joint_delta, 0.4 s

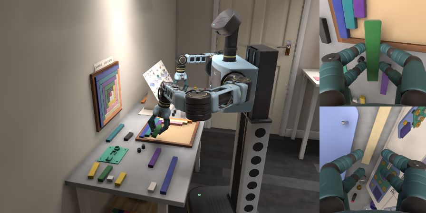R joints 96 125 -96 137 87 -92 9, 242 -441 91, 0 0 -100, 100 6 0, 28, tips 19 -22 131, 19 22 131, -19 22 131, -19 -22 131. L joints 93 47 -98 126 75 -78 63, 419 113 81, 24 -6 -97, -92 29 -25, 20, tips 18 18 131, 19 -18 131, -19 -18 131, -19 18 131. Torso joints 632. Base. Camera 442 1252 675, -3 -92 -38, -100 4 -1

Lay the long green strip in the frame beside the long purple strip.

R500501498500499502499500t500500500i500500500m500500500r500499500 L487266497457422482698485t500497499i500506498m500505498r500495498 T501 B500500500
